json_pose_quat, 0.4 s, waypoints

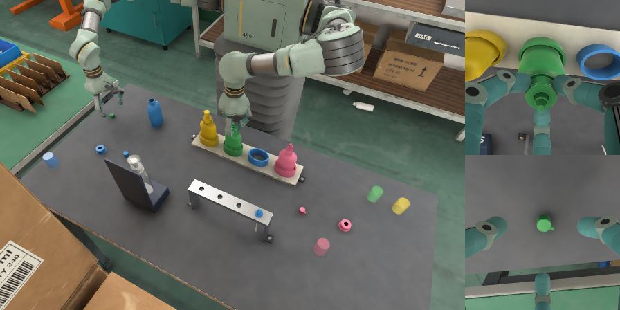R 433 -481 60, 0 0 -100, 79 -61 0, 77, tips 0 -47 147, 40 23 147, -40 23 147. L 385 38 137, 0 0 -100, -59 81 0, 25, tips 0 20 146, 19 -10 145, -17 -11 145. Base. Camera 1011 325 861, -56 -26 -79, -43 90 1
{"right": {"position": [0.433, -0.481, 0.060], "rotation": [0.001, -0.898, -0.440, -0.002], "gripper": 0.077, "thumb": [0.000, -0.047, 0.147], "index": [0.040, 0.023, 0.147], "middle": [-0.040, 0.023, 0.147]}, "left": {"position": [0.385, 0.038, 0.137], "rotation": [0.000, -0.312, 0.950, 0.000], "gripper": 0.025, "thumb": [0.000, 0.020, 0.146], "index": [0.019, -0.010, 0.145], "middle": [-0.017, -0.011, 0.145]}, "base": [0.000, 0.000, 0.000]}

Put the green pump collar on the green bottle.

{"right": {"index": [0.041, 0.023, 0.147], "middle": [-0.041, 0.024, 0.147]}, "left": {"position": [0.387, 0.038, 0.139], "rotation": [-0.001, -0.700, 0.714, 0.001], "gripper": 0.034, "thumb": [0.000, 0.025, 0.146], "index": [0.023, -0.012, 0.146], "middle": [-0.021, -0.012, 0.145]}}
